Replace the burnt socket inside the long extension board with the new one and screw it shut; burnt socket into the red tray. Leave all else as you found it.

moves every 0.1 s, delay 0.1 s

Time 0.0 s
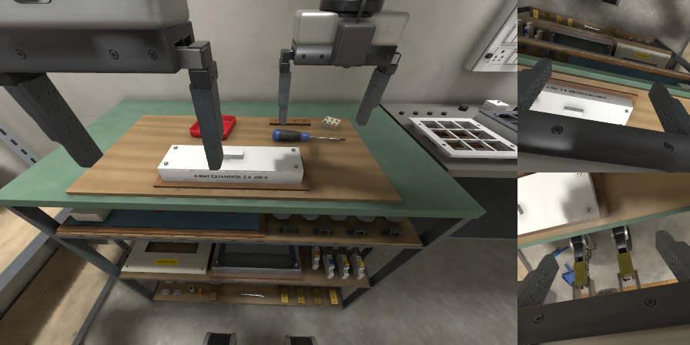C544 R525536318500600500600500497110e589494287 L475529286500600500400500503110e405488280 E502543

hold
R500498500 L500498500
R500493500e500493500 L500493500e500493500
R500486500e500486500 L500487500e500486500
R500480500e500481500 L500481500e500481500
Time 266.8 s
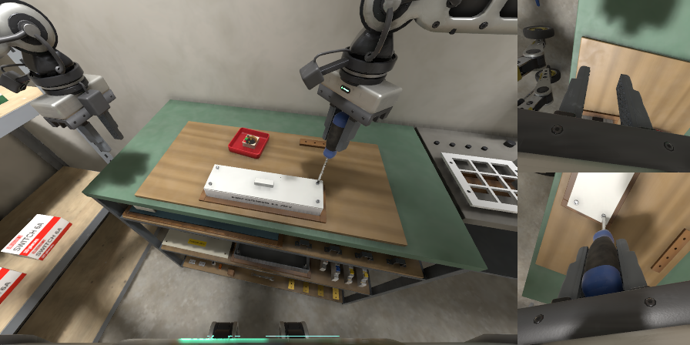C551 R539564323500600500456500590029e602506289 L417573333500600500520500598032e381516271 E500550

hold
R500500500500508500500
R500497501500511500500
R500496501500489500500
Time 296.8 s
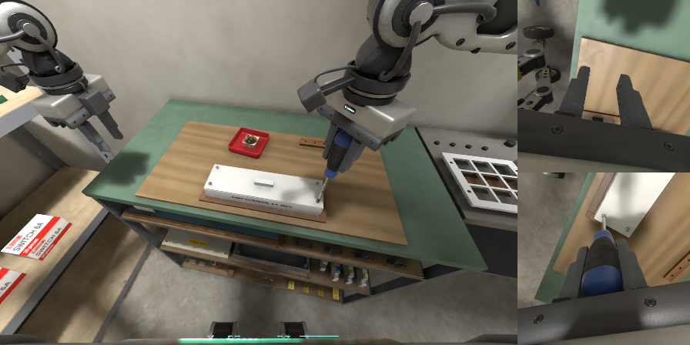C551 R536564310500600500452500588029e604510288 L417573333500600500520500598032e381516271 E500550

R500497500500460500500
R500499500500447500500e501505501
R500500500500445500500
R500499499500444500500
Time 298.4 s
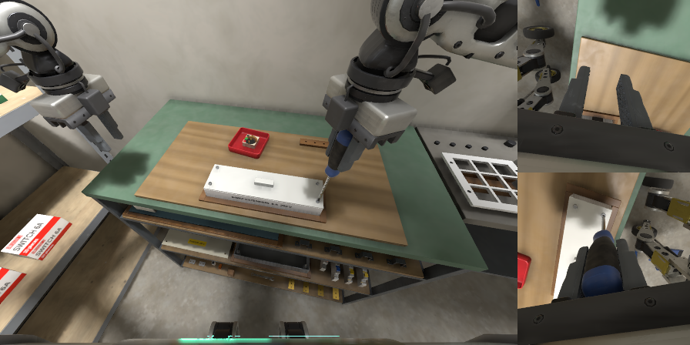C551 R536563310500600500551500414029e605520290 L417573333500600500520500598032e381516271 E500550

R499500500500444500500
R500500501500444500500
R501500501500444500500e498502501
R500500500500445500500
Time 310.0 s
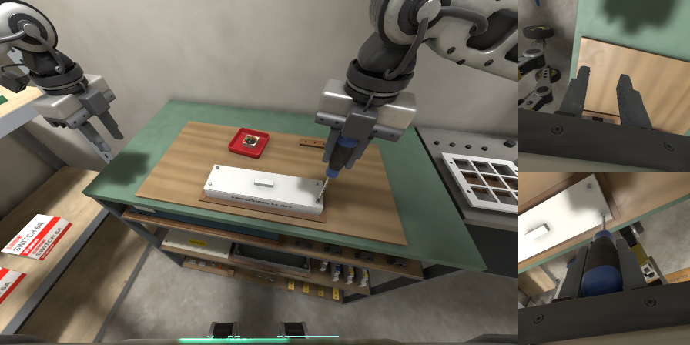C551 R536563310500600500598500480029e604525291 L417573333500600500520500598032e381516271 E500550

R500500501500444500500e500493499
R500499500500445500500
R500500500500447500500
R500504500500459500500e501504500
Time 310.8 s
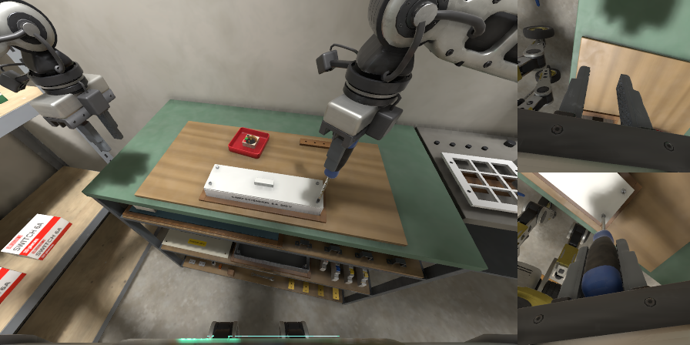C551 R536564310500600500586500551029e604524291 L417573333500600500520500598032e381516271 E500550

R501503500500557500500
R501503500500557500500
R500503500500557500500
R500503500500557500500e502494498
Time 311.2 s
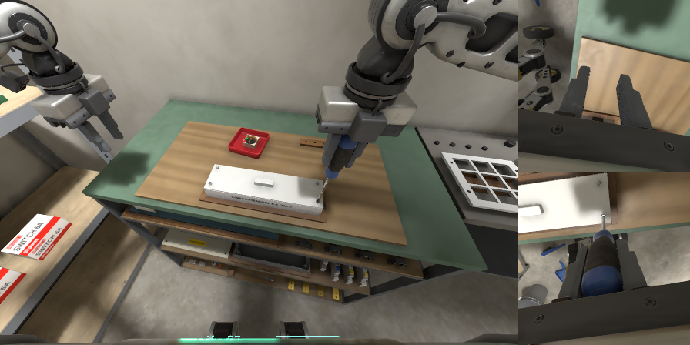C551 R536564310500600500596500471029e605523291 L417573333500600500520500598032e381516271 E500550

R500503499500557500500
R500503499500557500500
R500503500500557500500
R500503500499557500500
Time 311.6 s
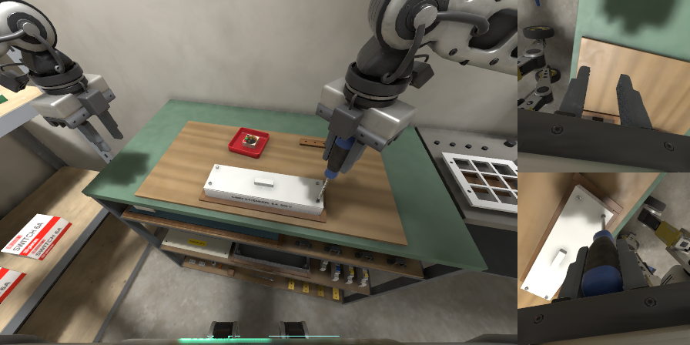C551 R536564310500600501543500410029e605520290 L417573333500600500520500598032e381516271 E500550

R500503500500557500500e502494498
R500503500500557500500
R500503500500557500500
R500503500500557500500
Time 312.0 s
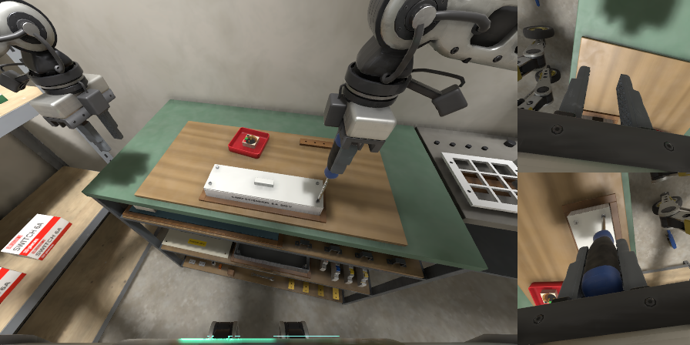C551 R536564310500600500462500407029e605518290 L417573333500600500520500598032e381516271 E500550

R499503500500553500500
R500503500500534500500
hold
R500503500500503500500
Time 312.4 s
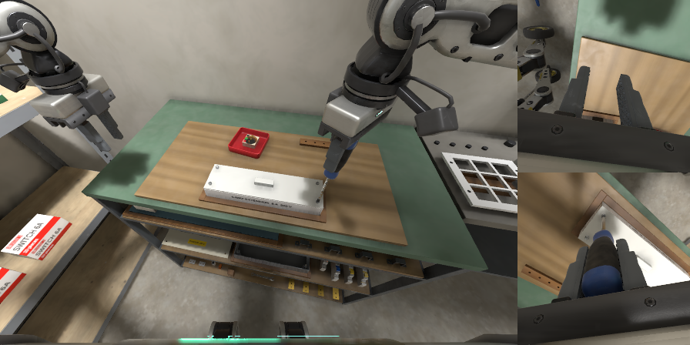C551 R536564310500600500422500437029e605517289 L417573333500600500520500598032e381516271 E500550

hold
hold
R500503501500516500500e501497499
R500503501500531500500
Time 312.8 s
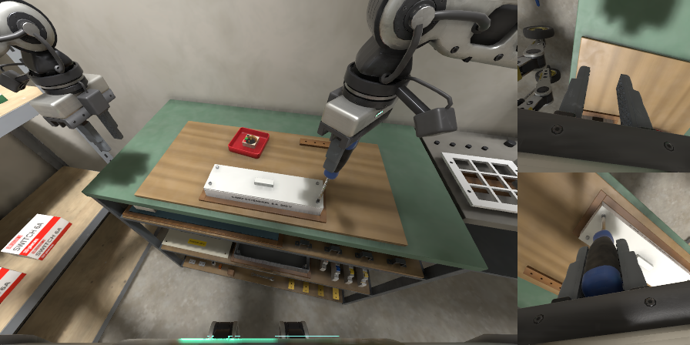C551 R536564310500600500417500444029e605517289 L417573333500600500520500598032e381516271 E500550

R500503501500537500500
R500503500500536500500
R500503500500523500500
R500503500500509500500
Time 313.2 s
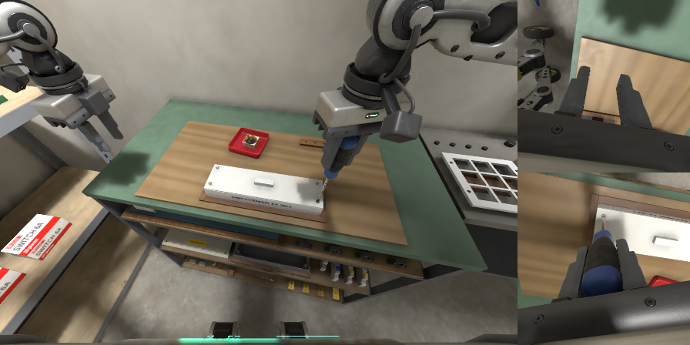C551 R536564310500600500401500486029e605516289 L417573333500600500520500598032e381516271 E500550

hold
hold
R500503501500518500500
R500503501500531500500
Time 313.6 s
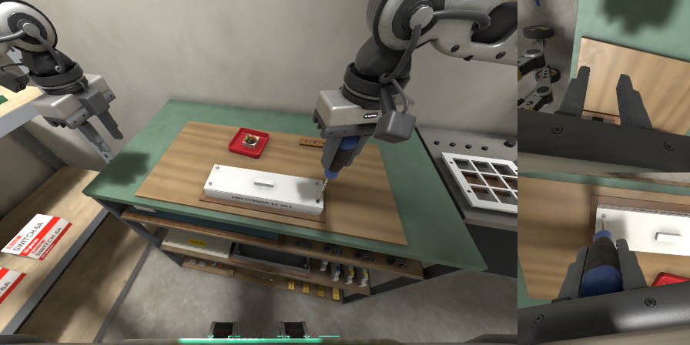C551 R536564310500600500400500496029e605515289 L417573333500600500520500598032e381516271 E500550

R500503500500524500500e502496498
hold
hold
hold
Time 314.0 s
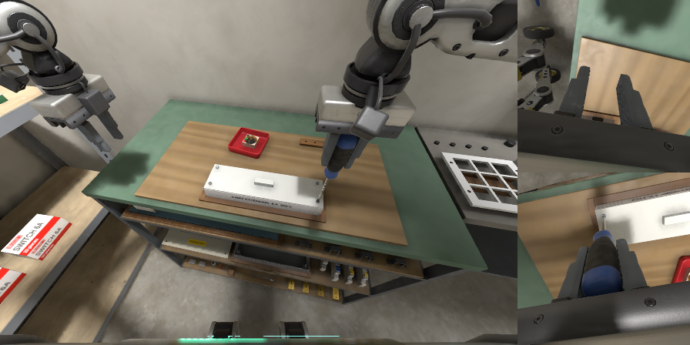C551 R536564310500600500401500516029e605514289 L417573333500600500520500598032e381516271 E500550

R500501501500500500500
R500499501500498500500
R500496500
R500492500
R500488500500500500500
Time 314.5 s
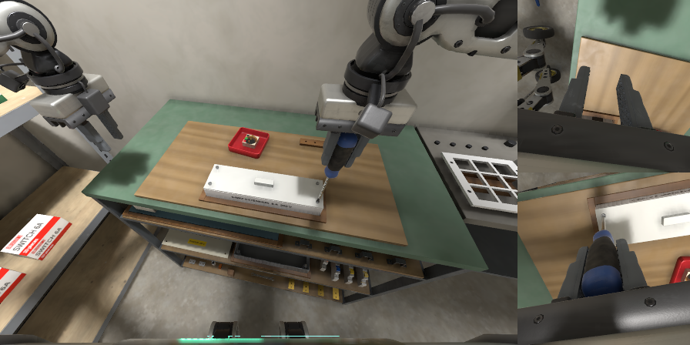C551 R536563310500600500401500514029e605513289 L417573333500600500520500598032e381516271 E500550

R498484501500499500500
R486481503500495500500
R473482505500490500500
R459489508500486500500
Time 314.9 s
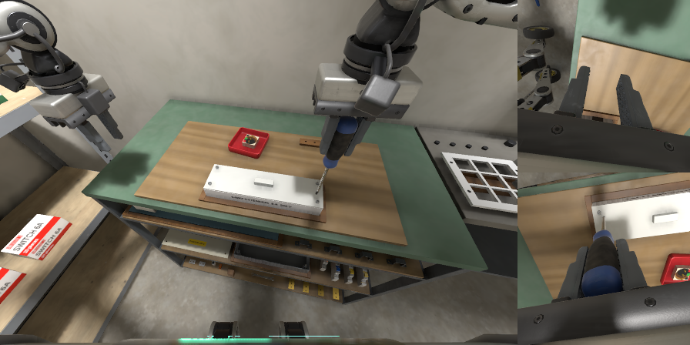C551 R530555311500600500400500506029e599510292 L417573333500600500520500598032e381516271 E500550

R451496510500483500500
R448500510500482500500
R448500510500482501500
R448500510500481501500
